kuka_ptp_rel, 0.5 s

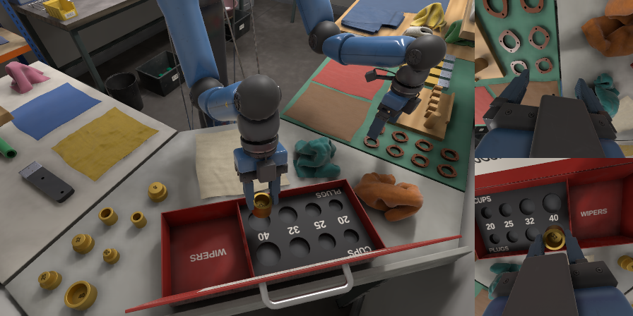R joints 13 27 102 -5 -111 10, 597 -358 150, 29 -15 -95, -43 -90 1, 43. L joints -12 39 74 0 -113 12, 630 100 106, 0 0 -100, 0 -100 0, 94. Torso joints 615. Base. Camera 782 -570 625, -50 40 -77, 64 77 -2

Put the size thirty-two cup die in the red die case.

R: PTP_REL {A1 -2.99, A2 15.08, A3 -27.62, A4 2.50, A5 7.07, A6 -0.89}
R: GRIP(33.2)
L: PTP_REL {A1 -0.02, A2 -0.05, A3 0.16, A4 -0.01, A5 -0.08, A6 0.01}
